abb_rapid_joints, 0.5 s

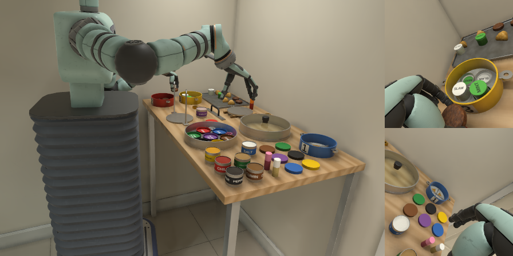R joints 44 80 -34 119 87 -85 75, 474 -314 247, 0 0 -100, 100 0 0, 81, tips 13 -10 103, 18 89 104, 3 90 105. L joints -1 13 13 129 31 -115 86, 372 391 87, 16 -9 -98, -56 -83 -2, 21, tips 13 -16 104, 13 -63 106, 6 -37 56. Torso joints 325. Base. Camera 161 -1158 503, 18 91 -38, 98 -19 3
T_ROB_R: MoveAbsJ [44.2,80.0,-33.5,118.8,86.6,-85.3,74.7], vmax, fine, tool0;
T_ROB_R: g_MoveTo 80.6;
T_ROB_R: Set_thumb [12.6,-10.3,103.3];
T_ROB_R: Set_index [17.8,89.0,104.3];
T_ROB_R: Set_middle [3.4,89.6,105.3];
T_ROB_L: MoveAbsJ [-1.1,12.5,13.1,128.5,30.7,-115.4,86.2], vmax, fine, tool0;
T_ROB_L: g_MoveTo 21.1;
T_ROB_L: Set_thumb [12.6,-16.0,104.1];
T_ROB_L: Set_index [13.0,-62.7,105.6];
T_ROB_L: Set_middle [5.6,-36.7,55.8];
Set_torso [324.9];
Set_base [0.0,0.0,0.0];

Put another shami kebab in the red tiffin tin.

T_ROB_R: MoveAbsJ [44.3,79.8,-33.6,118.7,86.5,-85.3,74.7], vmax, fine, tool0;
T_ROB_L: MoveAbsJ [-8.0,12.9,8.5,132.0,27.6,-114.2,92.7], vmax, fine, tool0;
T_ROB_L: g_MoveTo 6.6;
T_ROB_L: Set_thumb [12.7,-20.9,103.4];
T_ROB_L: Set_index [12.7,-57.7,104.2];
T_ROB_L: Set_middle [5.6,-36.7,55.7];
Set_base [0.0,0.1,0.0];
